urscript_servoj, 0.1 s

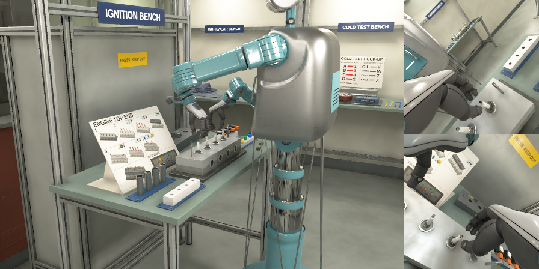R joints 23 10 -59 118 -11 -104 63, 363 -30 166, 0 0 -100, 99 -12 0, 23, tips 16 28 124, 24 65 125, 6 66 125. L joints 74 22 -95 80 103 -100 -130, 366 142 168, 1 0 -100, 99 -16 1, 22, tips 15 -28 125, 24 -65 125, 6 -65 126. Torso joints 451. Base. Camera -393 1513 572, 46 -85 -25, -88 -48 0
servoj([0.4055, 0.1778, -1.0323, 2.0534, -0.1905, -1.8228, 1.0918]) # right
rq_move(195) # right
set_thumb([0.016, 0.028, 0.124]) # right
set_index([0.024, 0.065, 0.125]) # right
set_middle([0.006, 0.066, 0.125]) # right
servoj([1.2932, 0.3917, -1.6543, 1.4032, 1.7956, -1.7419, -2.2671]) # left
rq_move(196) # left
set_thumb([0.015, -0.028, 0.125]) # left
set_index([0.024, -0.065, 0.125]) # left
set_middle([0.006, -0.065, 0.126]) # left
set_torso([0.451])
set_base([0.000, 0.000, 0.0000])

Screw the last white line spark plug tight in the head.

servoj([0.4620, 0.3843, -1.0231, 2.1428, 0.1149, -1.5474, 0.8170]) # right
servoj([1.2432, 0.4810, -1.5712, 1.4246, 1.8780, -1.5879, -1.9517]) # left
rq_move(195) # left
